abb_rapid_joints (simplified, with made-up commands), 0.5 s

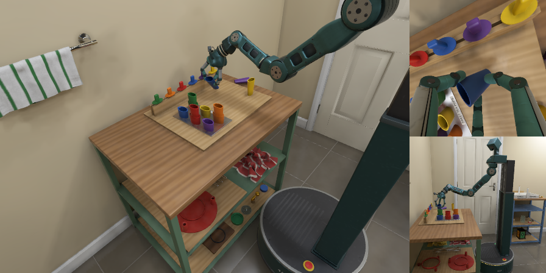R joints 8 37 73 36 -68 130, 680 -8 103, 26 7 -96, -74 -62 -25, 45, tips 0 -35 152, 20 12 149, -30 17 152. Torso joints 648. Base. Camera -109 806 679, 56 -52 -65, -71 -70 -6
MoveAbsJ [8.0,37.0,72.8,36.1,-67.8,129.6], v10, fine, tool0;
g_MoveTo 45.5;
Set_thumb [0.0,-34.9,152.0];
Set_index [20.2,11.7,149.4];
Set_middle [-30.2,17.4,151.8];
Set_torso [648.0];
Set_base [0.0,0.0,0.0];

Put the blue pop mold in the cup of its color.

MoveAbsJ [14.3,33.2,75.2,59.3,-67.5,127.6], v200, fine, tool0;
g_MoveTo 30.8;
Set_thumb [0.0,-26.9,150.0];
Set_index [20.6,11.7,149.5];
Set_middle [-20.5,11.4,148.9];
Set_base [0.2,0.0,0.0];
